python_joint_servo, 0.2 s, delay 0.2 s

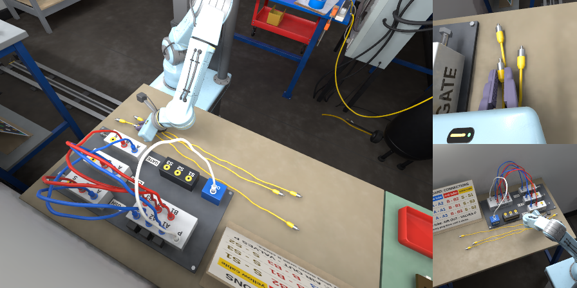R joints -60 37 -36 117 -54 65 -64, 465 91 18, 14 -79 -60, -98 -17 -1, 12. Torso joints 413. Camera 833 500 665, -54 -17 -82, -43 90 9
arm.servo_j([-1.046, 0.647, -0.636, 2.036, -0.951, 1.139, -1.115])
arm.gripper.move(0.012)
torso.move(0.413)

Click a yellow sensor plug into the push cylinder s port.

arm.servo_j([-1.039, 0.601, -0.635, 2.024, -0.933, 1.171, -1.149])
arm.gripper.move(0.007)
